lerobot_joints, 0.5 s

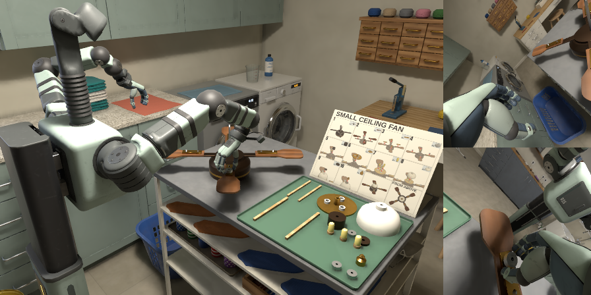R joints 117 3 9 61 -39 -92 -126, 497 -146 118, 1 -1 -100, -99 17 -1, 34, tips 12 16 104, 18 62 105, 4 62 105, -10 62 102. L joints 170 62 44 123 79 -9 -28, 425 331 283, 0 0 -100, -99 -17 0, 48, tips 13 -9 104, 17 -70 106, 4 -70 105, -10 -71 103. Torso joints 728. Base. Camera -270 -927 712, 62 66 -42, 73 -69 -1
{"right_j1.pos": 116.9, "right_j2.pos": 3.1, "right_j3.pos": 9.3, "right_j4.pos": 61.3, "right_j5.pos": -39.4, "right_j6.pos": -92.0, "right_j7.pos": -125.7, "right_grip.pos": 42, "right_thumb_x.pos": 12.3, "right_thumb_y.pos": 15.9, "right_thumb_z.pos": 104.0, "right_index_x.pos": 18.1, "right_index_y.pos": 62.4, "right_index_z.pos": 105.0, "right_middle_x.pos": 3.5, "right_middle_y.pos": 62.2, "right_middle_z.pos": 104.9, "right_ring_x.pos": -10.3, "right_ring_y.pos": 62.2, "right_ring_z.pos": 102.5, "left_j1.pos": 170.2, "left_j2.pos": 62.0, "left_j3.pos": 43.6, "left_j4.pos": 123.5, "left_j5.pos": 78.8, "left_j6.pos": -8.6, "left_j7.pos": -27.9, "left_grip.pos": 60, "left_thumb_x.pos": 12.7, "left_thumb_y.pos": -9.1, "left_thumb_z.pos": 104.3, "left_index_x.pos": 17.3, "left_index_y.pos": -69.9, "left_index_z.pos": 105.6, "left_middle_x.pos": 3.5, "left_middle_y.pos": -69.5, "left_middle_z.pos": 105.2, "left_ring_x.pos": -10.5, "left_ring_y.pos": -70.6, "left_ring_z.pos": 102.6, "t1.pos": 727.9, "forward.pos": 0.0, "left.pos": 0.0, "turn_left.pos": 0.0}

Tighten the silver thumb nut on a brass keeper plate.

{"right_j1.pos": 116.9, "right_j2.pos": 3.2, "right_j3.pos": 9.3, "right_j4.pos": 61.3, "right_j5.pos": -39.2, "right_j6.pos": -91.8, "right_j7.pos": -125.5, "right_grip.pos": 28, "right_thumb_x.pos": 12.4, "right_thumb_y.pos": 20.9, "right_thumb_z.pos": 104.0, "right_index_x.pos": 18.1, "right_index_y.pos": 55.7, "right_index_z.pos": 105.0, "right_middle_x.pos": 3.5, "right_middle_y.pos": 55.3, "right_middle_z.pos": 104.9, "right_ring_x.pos": -10.3, "right_ring_y.pos": 51.7, "right_ring_z.pos": 102.5, "left_j1.pos": 170.1, "left_j2.pos": 62.0, "left_j3.pos": 43.6, "left_j4.pos": 123.4, "left_j5.pos": 78.8, "left_j6.pos": -8.6, "left_j7.pos": -28.0, "left_grip.pos": 60, "left_thumb_x.pos": 12.6, "left_thumb_y.pos": -8.8, "left_thumb_z.pos": 104.1, "left_index_x.pos": 17.9, "left_index_y.pos": -70.3, "left_index_z.pos": 104.8, "left_middle_x.pos": 3.3, "left_middle_y.pos": -70.0, "left_middle_z.pos": 105.7, "left_ring_x.pos": -10.4, "left_ring_y.pos": -70.7, "left_ring_z.pos": 102.6, "t1.pos": 727.9, "forward.pos": 0.0, "left.pos": 0.0, "turn_left.pos": 0.0}
